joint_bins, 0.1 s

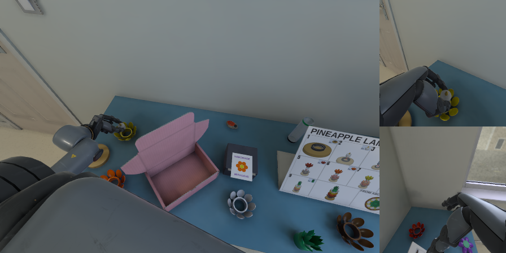R joints 0 74 7 108 33 -84 114, 549 -592 362, 52 0 -85, 0 -100 0, 96, tips 17 -13 122, 29 106 123, 6 107 125, -18 107 121. L joints -45 36 10 120 21 -31 84, 373 477 94, 52 -40 -76, -50 -86 12, 12, tips 16 -26 123, 25 -64 125, 6 -45 64, -13 -42 57. Torso joints 713. Base. Head 25 55. Camera 115 30 697, 52 24 -82, 42 -91 0

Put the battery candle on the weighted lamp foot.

128 128 128 128 128 128 128 255 128 128 128 128 128 128 128 128 128 128 128 128 128 119 134 126 122 124 133 0 128 128 128 128 128 128 128 128 128 128 128 128 128 128 128 128 128 128
